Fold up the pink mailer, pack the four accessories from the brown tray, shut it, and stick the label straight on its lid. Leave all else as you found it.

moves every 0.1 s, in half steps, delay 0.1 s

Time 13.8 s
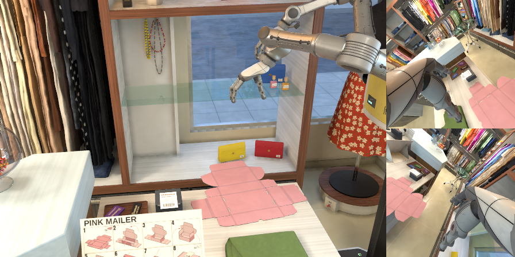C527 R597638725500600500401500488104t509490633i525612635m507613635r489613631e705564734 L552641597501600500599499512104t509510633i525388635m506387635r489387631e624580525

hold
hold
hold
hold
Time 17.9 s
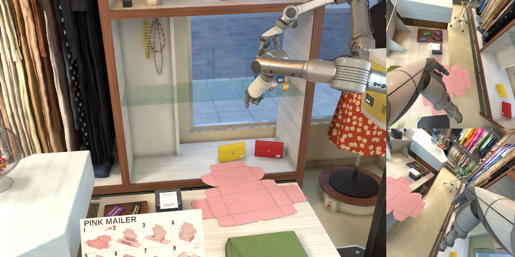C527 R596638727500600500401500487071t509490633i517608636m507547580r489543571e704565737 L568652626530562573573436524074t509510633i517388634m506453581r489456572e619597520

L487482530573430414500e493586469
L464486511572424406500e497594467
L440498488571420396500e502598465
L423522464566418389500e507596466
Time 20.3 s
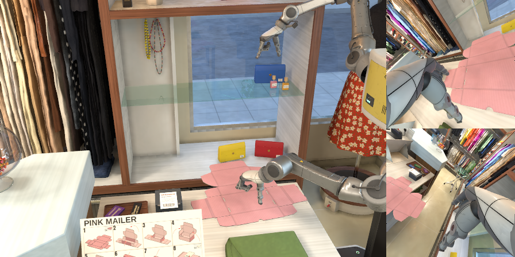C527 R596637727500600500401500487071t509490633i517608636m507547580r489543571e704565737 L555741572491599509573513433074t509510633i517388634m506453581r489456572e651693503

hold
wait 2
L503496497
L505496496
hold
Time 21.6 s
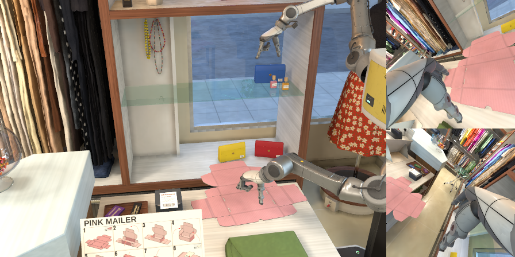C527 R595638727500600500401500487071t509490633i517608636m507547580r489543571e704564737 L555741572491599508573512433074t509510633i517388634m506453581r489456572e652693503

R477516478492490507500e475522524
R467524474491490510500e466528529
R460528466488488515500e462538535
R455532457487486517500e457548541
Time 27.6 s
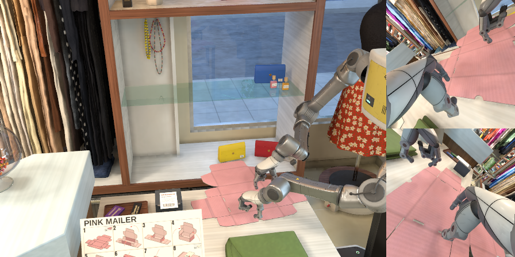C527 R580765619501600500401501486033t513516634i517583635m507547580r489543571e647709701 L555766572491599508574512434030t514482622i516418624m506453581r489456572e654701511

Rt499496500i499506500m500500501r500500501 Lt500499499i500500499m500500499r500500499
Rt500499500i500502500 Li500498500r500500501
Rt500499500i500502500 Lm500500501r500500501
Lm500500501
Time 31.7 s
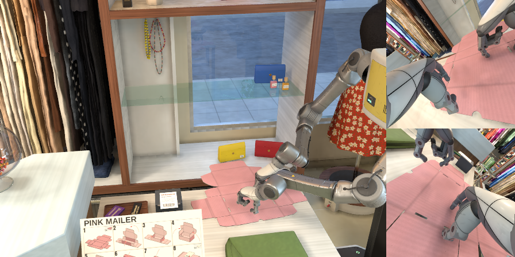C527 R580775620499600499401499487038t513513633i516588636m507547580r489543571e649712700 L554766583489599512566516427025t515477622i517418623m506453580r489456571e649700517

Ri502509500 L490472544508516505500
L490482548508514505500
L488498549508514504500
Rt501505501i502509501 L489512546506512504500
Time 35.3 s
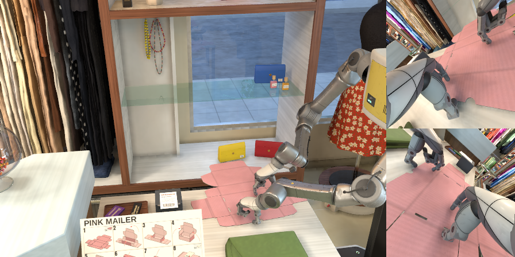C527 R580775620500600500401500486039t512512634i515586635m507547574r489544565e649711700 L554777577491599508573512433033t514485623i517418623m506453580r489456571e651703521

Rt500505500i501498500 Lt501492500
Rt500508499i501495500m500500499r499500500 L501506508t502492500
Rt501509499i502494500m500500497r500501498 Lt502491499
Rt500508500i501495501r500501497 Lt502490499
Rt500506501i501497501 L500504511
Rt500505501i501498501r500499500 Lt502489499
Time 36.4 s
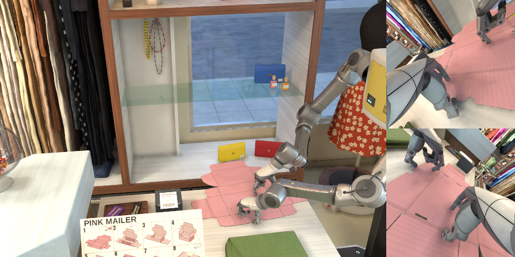C527 R579775620500600500401500486039t512511633i515586634m507547574r489544565e649711700 L554777577491599507573511433032t514484623i517418623m506453580r489456571e651703521

Rt500504501m500500501r500500501 L500496511t503486498
Ri501500501m500500502 L500492511t503485497
Rt500506500i501498501r500500501 L498490511t503485497
Rt501509500i502495501m500500499r500500499 L498492513
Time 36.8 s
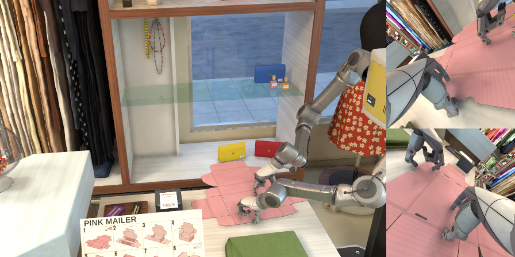C527 R579775620500600500401500486039t512512634i515586635m507547575r489544566e649711700 L555776577491599507573512433030t514482623i517418623m506453580r489456571e652703520

Rt501509500i502494501m500500497r500501497 Lt503485496
Rt501509500
Rt501507500i502496500m500500497r500501498
Rt500505500i501498500m500500499 L498496513
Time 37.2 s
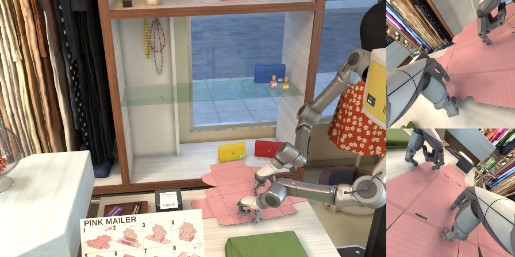C527 R579775620499600500401499486039t512512634i515586635m507547573r489545564e649711700 L555776576491599507573512433029t514481622i517418623m506453580r489456571e652703520

Rt500504500i501499500m500500501r500499501 L498490513
Rm500500503r500499502 L499482515502500499500
Rt500503501i501500501m500500503r500499503 L500474517503504501500
Ri502500501m500500503r500499503 L499470522503506503500
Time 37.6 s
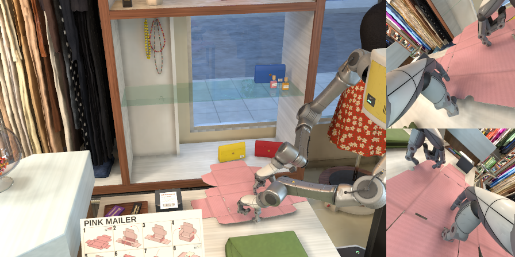C527 R579775620500600500401500486039t512511633i515586634m507547574r489545565e649711700 L555774577491599508572512432029t515480622i517418623m506453580r489456571e652703519

Rr500499503 L498464529505510502500
Rt500503500m500500502r500500502 L496464525505512502500t499506502
Rt500505500i502497500m501500500r500501500 L496464531506516504500t498511503
Rt500506500i501496500m500500498r500501498 L496468536506516504500t498511502
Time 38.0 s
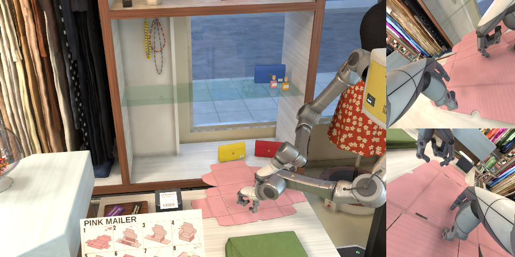C527 R580775620500600500401500486039t512512634i515587635m507547576r489544568e649711700 L554766583489599512566516427020t516471621i517418623m506453580r489456571e650700517

Rt500505500 L492472543508516505500
Rt500504500i501498501 L491482550508516505500
Rt500503500 L489496551508514505500t500501500
Ri502499501m500500501r500500501 L490510548508510504500
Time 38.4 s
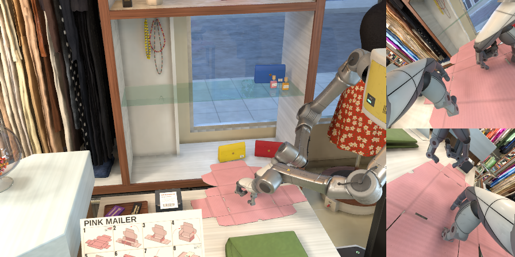C527 R579775620500600500401500486039t512512633i515587634m507547574r489545566e649711700 L552761593486597519556523420028t515480622i517418623m506453580r489456571e645697519

Ri502500501m500500502 L490520542505506502500
Rt500502501r500499502 L490526542506502504500
Rm500500502 L491526535506500504500
Rr500499502 L494522525506500504500
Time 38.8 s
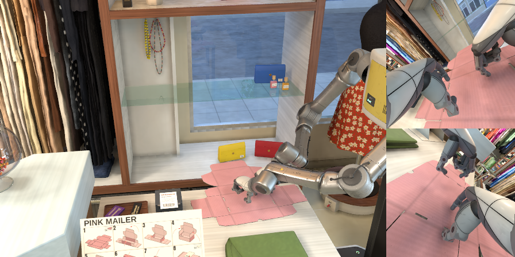C527 R580775620500600500401500486039t512512633i515587635m507547576r489544568e649711700 L550766603484596524552529419028t515480622i517418623m506453580r489456571e641697527

Rr500500501 L497512514
Rt500504500i501498500
Rt500505500i501497500m500500499r500501498
Rt500506500m500500498
Rt500504501i501498501r500500498 L501502497500502500500
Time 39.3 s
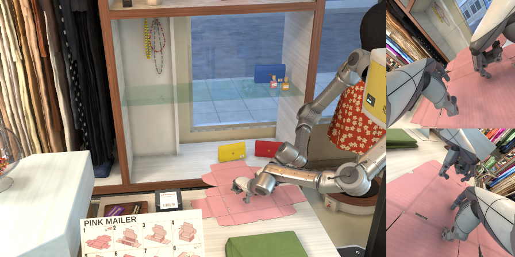C527 R580775620500600500401500486039t512512633i515587634m507547577r489544568e649711700 L550768606483595526551531420028t515480622i517418623m506453580r489456571e640698531

Ri501499501 L514504486497516499500
Rt500503501i502499501 L527504473495528498500
Rt500503500m500500501r500500501 L531504468493534498500
Rt500506500i502497501m501500500 L533504467493536498500
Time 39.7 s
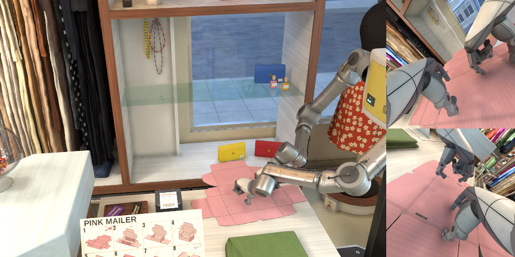C527 R580775620500600500401500486039t512512634i515587635m507547575r489544566e649711700 L553768603486596525542529414028t515480622i517418623m506453580r489456571e639696529

Rt500507500i502495501m500500498r500501499 L533502469493538498500
Ri502496500m500500497r500501497 L533504469493538498500
Rt500505500i501497500 L533504469495536498500
Rt500504500i501498500r500500499 L533504469495536498500e484482497
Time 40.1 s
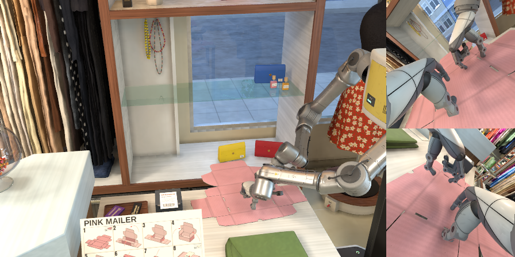C527 R580775620500600500401500486039t512512634i515587635m507547574r489545566e649711700 L560769596492597523517524404028t515480622i517418623m506453580r489456571e638693526

Ri501499501m500500501r500499501 L533504469493536498500
Rt500503501m500500502r500499502 L533504467492536496500
Ri502500501m500500503r500499503 L533506467492536496500
Rt500502501 L533506469493536498500
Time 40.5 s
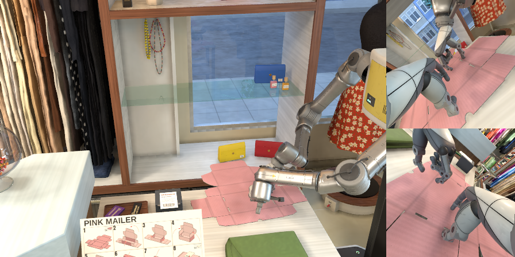C527 R580775620500600500401500486039t512512633i515587635m507547574r489544566e649711700 L568770589498598520491520402028t515480622i517418623m506453580r489456571e636690524

Rt500503501m500500502r500500502 L533506469493536498500
Rt500505500i502497501r500501500 L533506469492536496500
Rt501507500i502496501m500500498r500501498 L530512472492534496500
Rm500500497r500500497 L525518476493530498500
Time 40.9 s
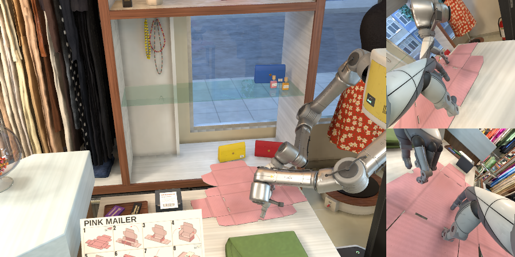C527 R580775620500600500401500486039t512512634i515587635m507547577r489544568e649711700 L575771582503599515466515407028t515480622i517418623m506453580r489456571e634688525

Rm500500497r500500497 L516524486496518499500
Rt500505500i501497500 L507526495497506499500
Rt500504500i501498500 L501520502
Rt500503500i501499500m500500501r500500501 L498512505
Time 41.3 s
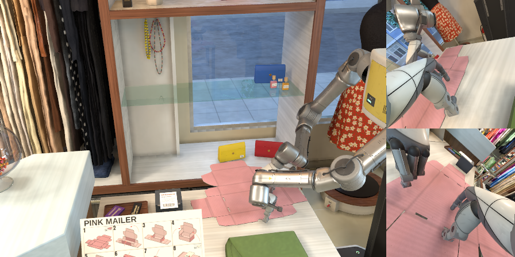C527 R580775620500600500401500486038t512512634i515587635m507547573r489544565e649711700 L579776579505599511453512413028t515480622i517418623m506453580r489456571e633688529

Rm500500502r500500502 L499506509
Rt500503501r500500503 L497502510
Ri501500501m500500502 L498502511
Rt500502501m500500502r500499502 L498502511
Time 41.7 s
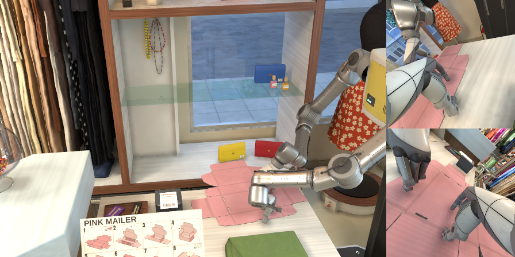C527 R580775620500600500401500486039t512512633i515587634m507547575r489544566e649711700 L579778580506599511453512412028t515480622i517418623m506453580r489456571e632688532

Rm500500502 L497502514t500500501
Rt500504500i502498501m500500501 L493502517
Rt500505500i502497501m500500499r500500499 L493502517
Rt500504500m500500498r500501498 L495500517504502499500t501496502
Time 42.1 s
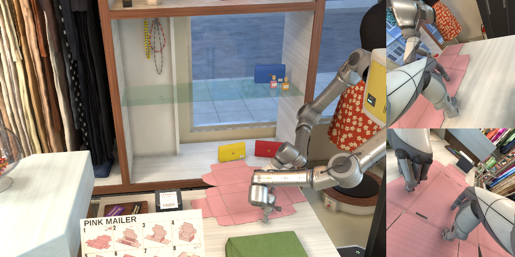C527 R580775620500600500401500486038t512513634i514588635m507547577r489544568e649711700 L579778581506599510454512412031t514483621i517418623m506453580r489456571e632688533

hold
Rt500503500i502498500 L497500514t501493501
L496500512508504497500t501492501
Rt500502501r500500501 L496498512511504496500t502491500
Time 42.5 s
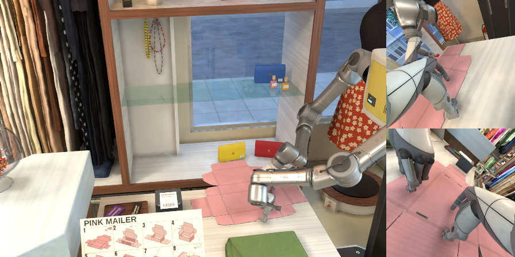C527 R580775620499600500401499486038t512513633i514588635m507547575r489544566e649711700 L579777582506599511455512412033t514485623i517418623m506453580r489456571e632688534

Rm500500501 L497496514511504496500t502490500
L498494511511504496500
L500492513511502496500t502489500
Ri502499501 L500488513509502497500t502488499
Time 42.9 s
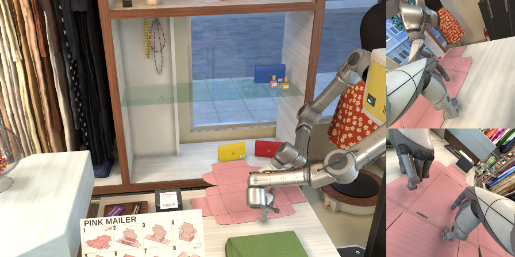C527 R579775620500600500401500486038t512513633i514588634m507547576r489544567e649711700 L578776582509598517455519413033t514485623i517418623m506453580r489456571e630687538

Ri502498501 L500486513509504497500t503487498
Rt500504500 L500482513507504495500t503486498
Rm500500499 L499478515506504498500t503485497
L500476517506504498500t503484497
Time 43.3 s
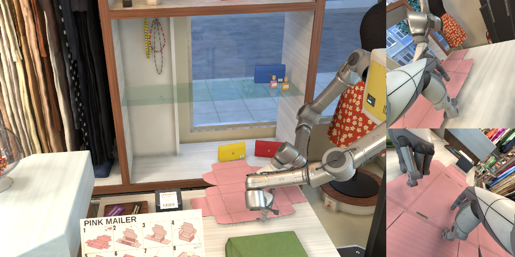C527 R579775620500600500401500487038t512513634i514587634m507547576r489545567e649711700 L578774582512597522456525414033t514485624i517418623m506453580r489456571e629686540

Rt500503501 L499474522
Rt500502501i502499501 L500472523t503483496e498492484
Rm500500501 L501482521
Rr500499501 Lt503483496
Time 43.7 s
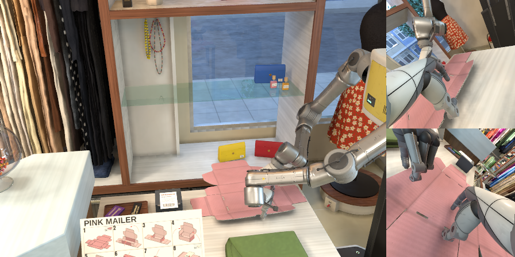C527 R579775620500600500401500486038t512513634i514588635m507547575r489545567e649711700 L577769583513596523456526414032t514484623i517418623m506453580r489456571e629685535

Lt503483497
Rt500503500i502498501
L504498516502500499500t503483498
L501488527500496500500
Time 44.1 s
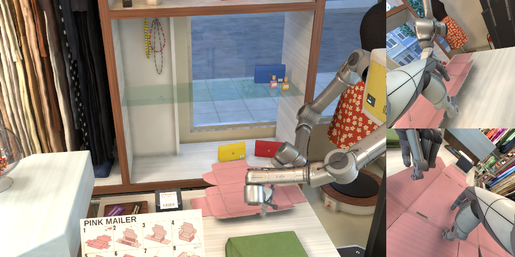C527 R579775620500600500401500487038t512513634i514587635m507547576r489544568e649711700 L577768583513596523455526415029t515481621i517418623m506453580r489456571e629685534

Rt500502501i502499501 L497480527496492501500t500502501
L493476528497486503500t498512503
Rm500500501 L491476529499478503500t498513502
Rt500502500 L491478533500472500500
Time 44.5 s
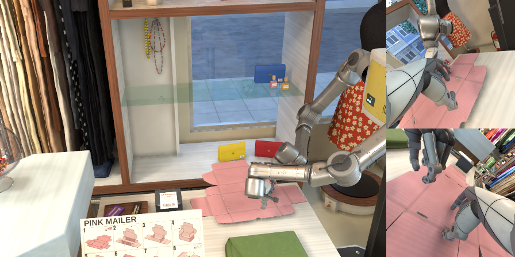C527 R580775620500600500401500486038t512513634i514588635m507547576r489544568e649712700 L576765589510597522461524411020t516472621i517418623m506453580r489456571e631686529

L489482534502468499500
L489488534503466501500
L487494530503466501500e517508477
L486500526503466501500
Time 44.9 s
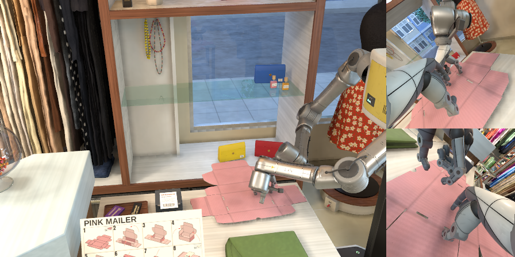C527 R580775620499600500401499486038t512513633i514588635m507547577r489544568e649712700 L574761597505597523482524405028t515480622i517418623m506453580r489456571e635688523

Rt500501501 L482506519503466501500
L479510514503466501500
Ri502500500r500500501 L477514513503466501500
Rm500500501 L474516511503466501500
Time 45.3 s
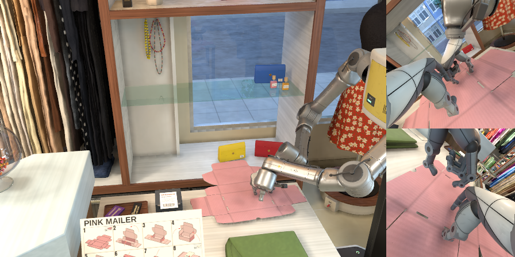C527 R579775620499600500401499486038t512513634i514587635m507547577r489544568e649711700 L570761602499597525506525403028t515480622i517418623m506453580r489456571e638690520

L474514511503464501500
L472512512503464503500
L471510513503466503500
L471512513503468503500
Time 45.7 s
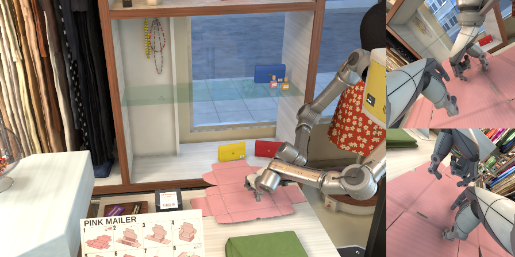C527 R579775620500600500401500486038t512513634i514588634m507547578r489544569e649711700 L564764605492596525531526409028t515480622i517418623m506453580r489456571e641693521

Ri502499501 L471516513503470503500
L471516513504476505500
L474516511504480505500
L485510505501488504500
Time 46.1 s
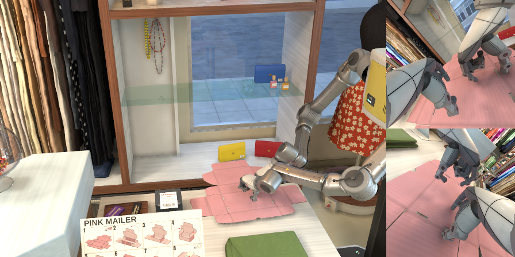C527 R579775620500600500401500486038t512513634i514588634m507547578r489544569e649711700 L557767608486596526549529418028t515480622i517418623m506453580r489456571e643698526

hold
L499504498501498502500
hold
hold
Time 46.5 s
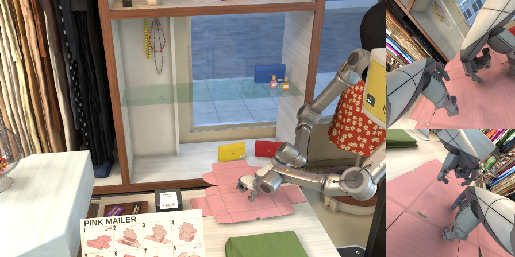C527 R579775620500600500401500486038t512513634i514588635m507547578r489544569e649711700 L556768609483595526553531421028t515480622i517418623m506453580r489456571e645701529

hold
hold
L510500481496516499500
L522502462493530498500
Rt500501500 L528502454493534498500e467450455
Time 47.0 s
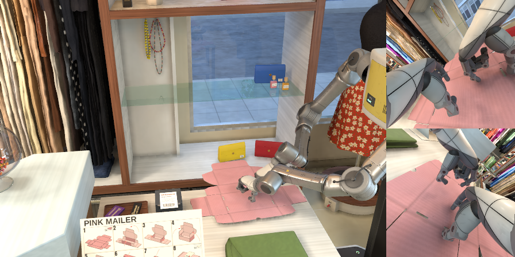C527 R580775620500600500401500486038t512513634i514588635m507547578r489544569e649711700 L557768607484595525550530418028t515480622i517418624m506453580r489456571e644699527

Rt500502500m500500499 L529500456492536496500e476462468
Ri502499501r500500499 L529498458492536496500e484476480
L530498459494536496500
Rt500501501 L529500458492538496500
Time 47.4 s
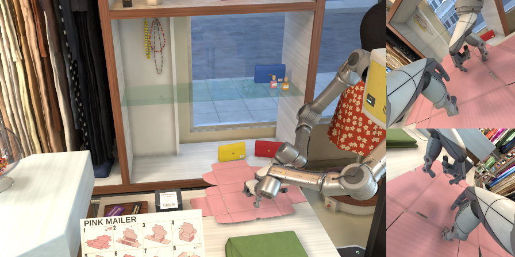C527 R579775620500600500401500486038t512513633i514588635m507547577r489544569e649712700 L563768598490597523527525407028t515480622i517418623m506453580r489456571e639691518

Rr500500501 L527500458492538496500
Rm500500501 L527500458492536496500
L527500458492536496500
L529500458492536496500
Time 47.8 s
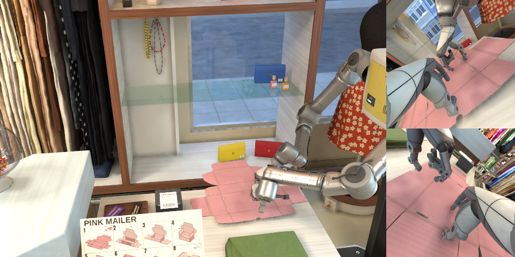C527 R579775620500600500401500486038t512513634i514587635m507547577r489544569e649711700 L570768588497598519501519402028t515480622i517418623m506453580r489456571e638688516

L527502458492534496500
L521514469494526496500
L513528483497518497500
L506532494
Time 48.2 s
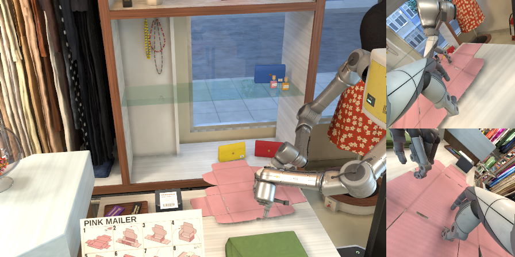C527 R579775620500600500401500486038t512513634i514587635m507547578r489544569e649711700 L576770580502599515478515404028t515480622i517418623m506453580r489456571e636686516

Rt500502500 L501530502
L498522505
Rm500500499r500500499 L497514510
L497506514
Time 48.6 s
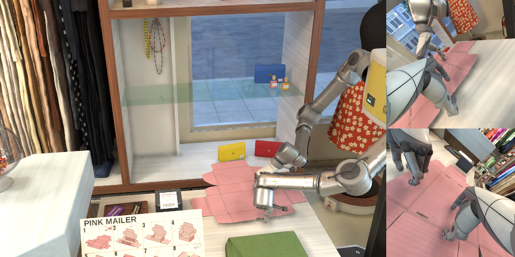C527 R579775620500600500401500486038t512513633i514587635m507547578r489544569e649712700 L577776580504599514475515404028t515480622i517418623m506453580r489456571e636689522

Rt500501501 L497502516
Ri502500501m500500501r500500501 L498498511
L497492510
L496490508
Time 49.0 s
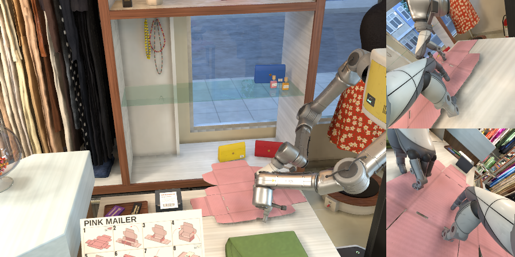C527 R579775620500600500401500486038t512513633i514588635m507547577r489544569e649712700 L576777582504599514475514404030t514481622i517418623m506453580r489456571e635689524

L497490510t500498501e491490499
L497488510t501497501
Ri502499500 L497486510
Rt500501500 L498482511500502500500t501494500
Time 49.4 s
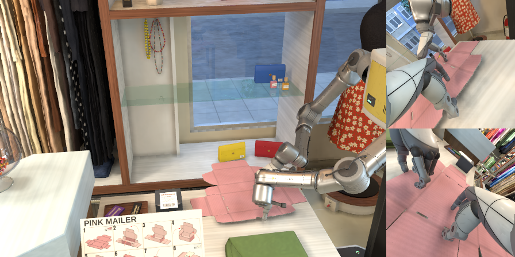C527 R580775620500600500401500486038t512513634i514588635m507547578r489544569e649712700 L576774583503599514475514404032t514484623i517418624m506453580r489456571e634687523

L497478514t501493499
L495476517
Rm500500499r500500499 L496474518502502499500t502492498
L496474523504502499500t502491498
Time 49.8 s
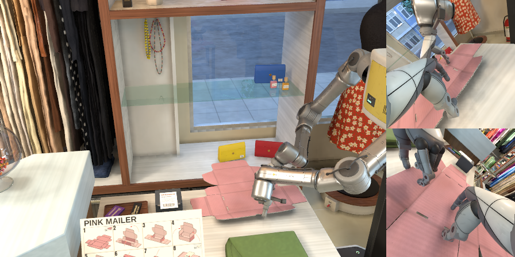C527 R579775620500600500401500486038t512513633i514588634m507547578r489544569e649712700 L576770585504599513475514404032t514484623i517418623m506453580r489456571e634686521

L494474525506500500500t502490498
Ri502500501m500500501r500500501 L494474530508498499500t502490499
Rt500501501 L493476534508496497500t502489499
L491478539508494497500
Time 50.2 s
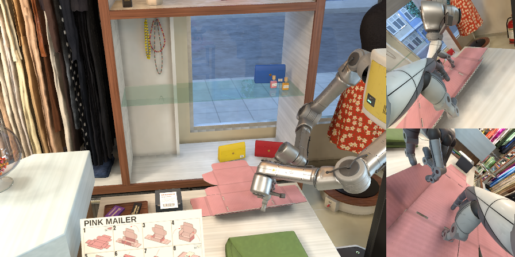C527 R579775620500600500401500486038t512513633i514588634m507547577r489544569e649712700 L575765589504599516476517404032t514483622i517418623m506453580r489456571e633685520

L490484544508488499500t502489499
Rt500501501i502499501 L490490544508478499500
Rr500500499 L491494539508472499500
Rm500500499 L494496525506482500500e507506495
